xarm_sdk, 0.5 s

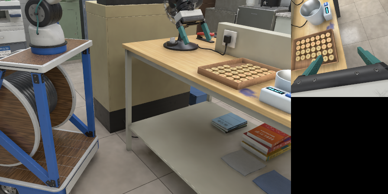R 965 -105 956, 45 -43 -78, -71 -71 -2, 110. Camera 986 -1183 1185, -19 89 -42, 98 22 2
arm.set_servo_cartesian([965.1, -105.2, 955.7, -178.3, -38.3, -46.1])
arm.set_gripper_position(848)

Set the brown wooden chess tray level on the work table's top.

finish()
